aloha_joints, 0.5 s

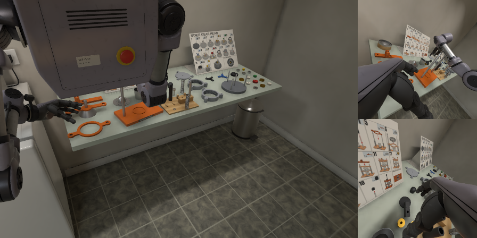R joints 12 2 96 -35 -90 73, 496 -383 926, 14 -1 -99, 23 -97 5, 92, tips 15 -7 124, 25 100 126, 5 101 125, -11 40 67, -27 38 60. L joints -35 11 138 70 -70 10, 226 74 951, -33 -84 -44, -94 34 6, 96, tips 15 12 123, 26 -105 124, 5 -106 125, -16 -106 122, -40 -102 103. Torso joints 598. Base. Camera -607 117 1479, 68 -44 -58, -51 -86 6
[-0.609, 0.195, 2.407, 1.213, -1.228, 0.167, 1.00, 0.015, 0.012, 0.123, 0.026, -0.105, 0.124, 0.005, -0.106, 0.125, -0.016, -0.106, 0.122, -0.040, -0.102, 0.103, 0.205, 0.027, 1.682, -0.612, -1.574, 1.273, 0.96, 0.015, -0.007, 0.124, 0.025, 0.100, 0.126, 0.005, 0.101, 0.125, -0.011, 0.040, 0.067, -0.027, 0.038, 0.060, 0.598, 0.000, 0.000, 0.000]

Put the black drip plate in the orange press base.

[-0.608, 0.194, 2.406, 1.213, -1.229, 0.167, 1.00, 0.015, 0.012, 0.123, 0.026, -0.105, 0.124, 0.005, -0.106, 0.125, -0.016, -0.106, 0.122, -0.040, -0.102, 0.103, 0.275, 0.033, 1.460, -0.660, -1.653, 1.674, 0.55, 0.015, 0.014, 0.124, 0.023, 0.079, 0.126, 0.005, 0.079, 0.125, -0.011, 0.040, 0.066, -0.027, 0.038, 0.061, 0.598, 0.000, 0.000, 0.000]
